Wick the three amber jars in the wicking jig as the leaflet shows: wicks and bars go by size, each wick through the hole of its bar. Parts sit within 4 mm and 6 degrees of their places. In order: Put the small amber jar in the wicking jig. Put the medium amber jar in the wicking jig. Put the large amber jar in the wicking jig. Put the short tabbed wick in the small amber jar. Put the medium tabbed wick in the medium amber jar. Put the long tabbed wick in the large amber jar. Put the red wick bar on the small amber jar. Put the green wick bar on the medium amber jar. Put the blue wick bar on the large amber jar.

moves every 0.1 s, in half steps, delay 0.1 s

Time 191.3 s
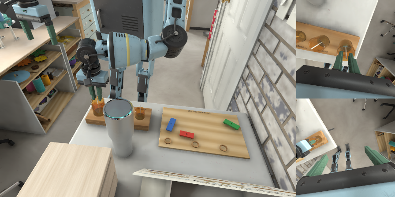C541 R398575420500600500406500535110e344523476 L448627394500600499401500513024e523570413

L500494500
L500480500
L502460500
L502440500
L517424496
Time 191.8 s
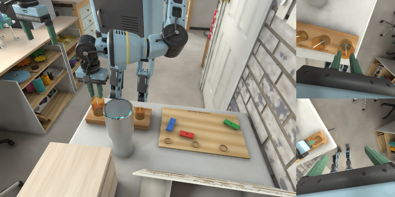C541 R398575420500600500406500535110e344523476 L448620394500600499401500513025e524567411

L537416488502502500500
L562436480502504500540
L587476475500506500540
L599512472500506498540e592490506
L602534470500504498500
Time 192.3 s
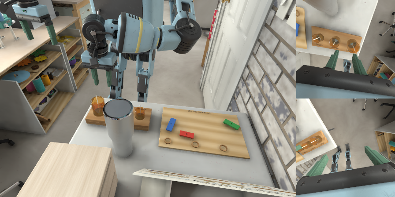C541 R398575420501600500406500535110e344523476 L460606391499600499401499516048e535563409

L598542470500504500500
L595546472500504500500
L595544472500506500500
L597544472
L598546470500504500500
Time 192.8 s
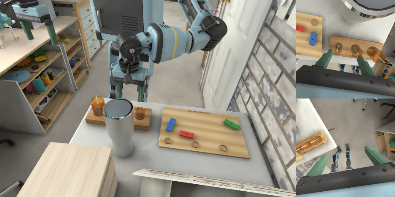C541 R398575420501600500406500535110e344523476 L487617383499600500402500520074e558562414

L598546470500504500500
L597544472498504500500e554484524
L597544472498504498500
L595544472500506498500
L596544470500506500500
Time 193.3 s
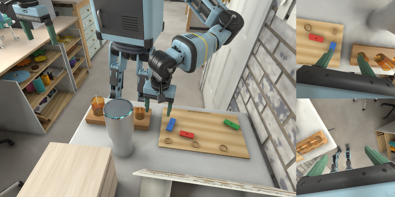C541 R398575421500600500406500535110e344523476 L514629375500600499403500524074e574559422

L595546472
L591548473498504500500
L573546477
L552542483
L529530493
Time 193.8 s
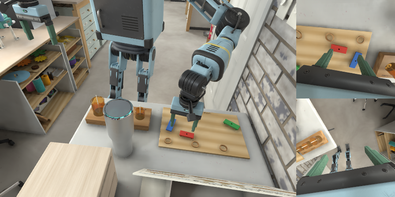C541 R398575420500600500406500535110e344523476 L538642368499600500404500528074e580558426

L512512497
L502502498
hold
hold
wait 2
L500500502
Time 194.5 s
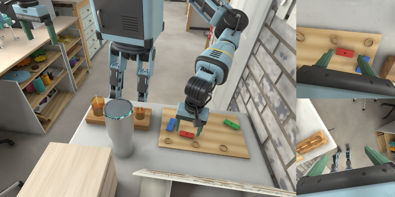C541 R398575420500600500406500535110e344523476 L542646367500600499404500528074e580559427

hold
L500500502
hold
L500500500
L500502500
L502512500
L502522502
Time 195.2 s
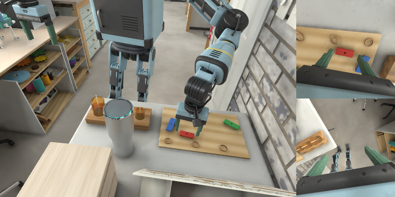C541 R398575420500600500406500535110e344523476 L542646367500600499404500528074e580559427

L502524502
L500520500
L500514500
L500510500
hold
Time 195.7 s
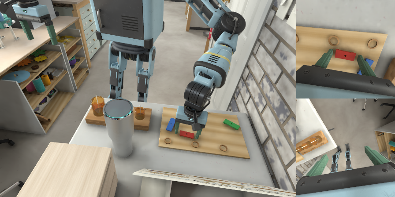C541 R398575420500600500406500535110e344523476 L542651367500600499404500528074e578562427

L500502500
L500500500500500500472
hold
hold
hold
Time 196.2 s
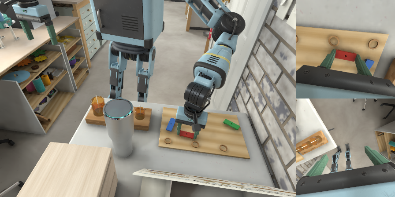C541 R398575420500600500406500535110e344523476 L542652367500600499404500528057e578562427

hold
hold
L500488500
L496472502
L483454506
L466444515e513474495
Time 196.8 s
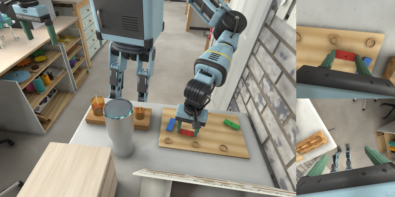C541 R398575420500600500406500535110e344523476 L541647368500600499404500528057e579561427

L441440524502496500500e507478493
L420440534502492500500e497488490
L411446541502490500500
L407448539500490500500
L407452541502490500500
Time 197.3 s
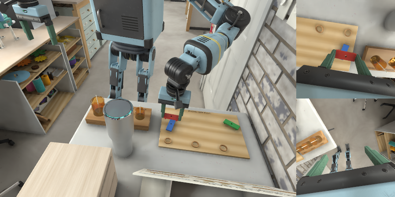C541 R398575420500600500406500535110e344523476 L520630377500600499402500522057e579557424

L407452539502490500500
L409456539502490500500
L412462537500490500500
L428478531
L450494521
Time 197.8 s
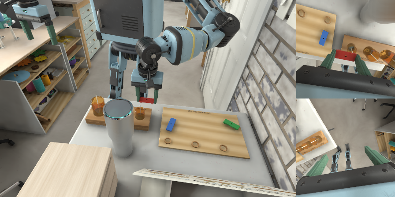C541 R398575420500600500406500535110e344523476 L497620387500600499401500513057e567562419

L475502511
L492502503502500502500
hold
hold
L500518500
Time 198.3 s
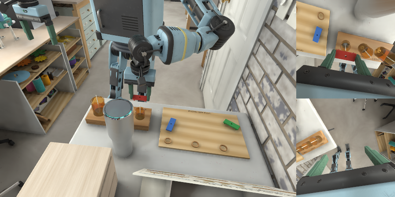C541 R398575420500600500406500535110e344523476 L493620388499600500401499513057e565563418

L500534502e498506502
L500538502
L500532498498498500500
L500528500
L500524502500500500500
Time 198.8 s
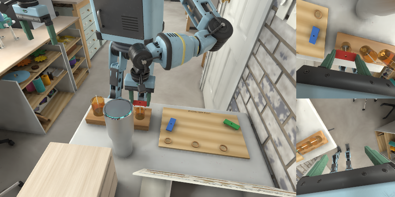C541 R398575420500600500406500535110e344523476 L493628388500600499401500512057e564565419

L500520500
L500520498
L500520500
L500520502
L500518500
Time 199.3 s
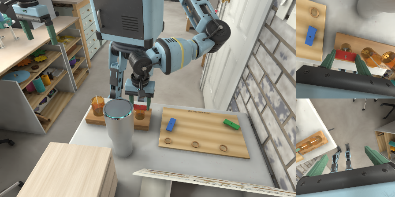C541 R398575420500600500406500535110e344523476 L493634388500600500401500513057e563567420

L498516500
hold
L500502500
hold
hold
L500500500500500500515
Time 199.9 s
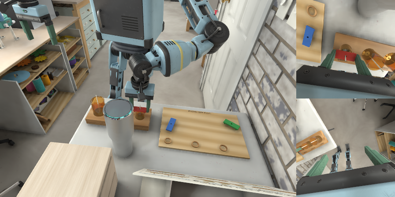C541 R398575420500600500406500535110e344523476 L493636388500600500401500513057e563568420

hold
hold
hold
L500498500
L500488500
L502472500
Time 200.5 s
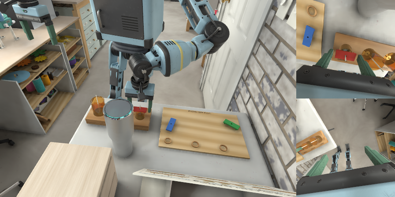C541 R398575420500600500406500535110e344523476 L493636388500600500401500513072e563568420

L508454499
L518442498
L547444497500508500500
L575458498500514500510
L593482496500516500500
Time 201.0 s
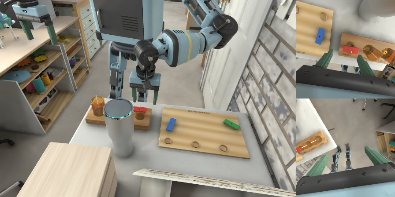C541 R398575420501600500406500535110e344523476 L501623388500600499401500516072e569563420

L599504494500518500500
L599518492500518500500
L599522492500518500500
L599524494500518498500e549458533
L599524494500516498500
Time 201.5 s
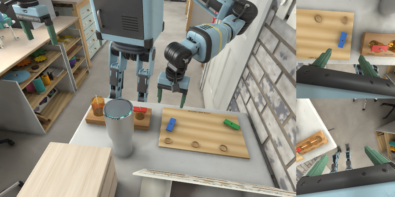C541 R398575420501600500406500535110e344523476 L527626386499600500405500533082e587552429

L599522492500516500500
L601526494500518500500
L599524492498518500500
L599524494498516500500
L599522494500516500500
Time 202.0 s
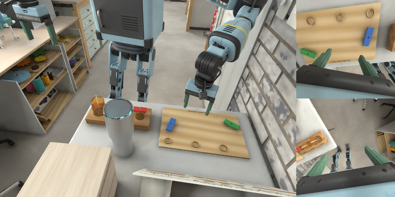C541 R398575420501600500406500535110e344523476 L554632384499600499412500548082e597543438

L599522494500518498500
L599524492498518498500
L599526494498516500500
L593528494500516500500
L585530495500516498500
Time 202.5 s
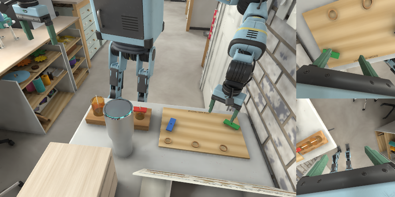C541 R398575420501600500406500535110e344523476 L581639383499600499421500561082e600538442

L563530496500512498500
L540528498
L520518498
hold
hold
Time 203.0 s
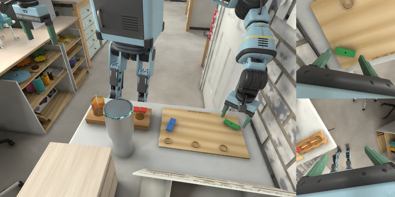C541 R398575420500600500406500535110e344523476 L594645382500600500425500566082e599542442

hold
L500510502
L502522502
L502526502
L500522500
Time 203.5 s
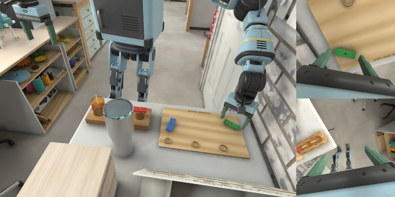C541 R398575420500600500406500535110e344523476 L594648382500600500425500566082e599543442

L500518500
L500512500
hold
hold
L500500498498500500472
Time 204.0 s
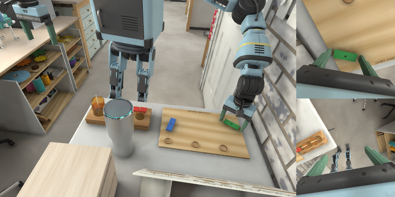C541 R398575420500600500406500535110e344523476 L594652382500600500425500566082e597546441

hold
hold
hold
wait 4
L502498500
hold
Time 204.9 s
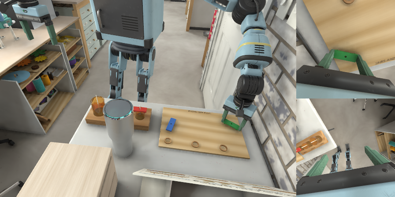C541 R398575420500600500406500535110e344523476 L594652382500600499425500566065e598546441

hold
hold
L500488502
L496474502
L480460502
L458452502502498500500
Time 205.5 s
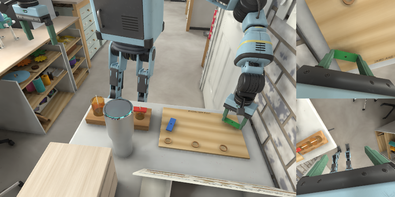C541 R398575420500600500406500535110e344523476 L594649382500600499425501566065e599544442

L431452505502492500500
L409460507502488502500
L397468507500486502500
L395472507500484502500
L394474509502484500500
